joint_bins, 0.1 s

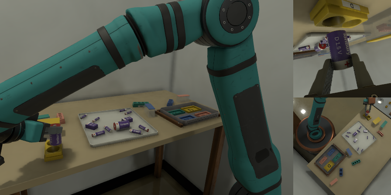R joints -80 19 101 -53 101 131, 341 599 93, 69 -59 -42, 65 76 0, 33. Camera -243 541 367, 88 -37 -29, -37 -93 6

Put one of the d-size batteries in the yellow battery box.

128 128 128 128 128 128 49
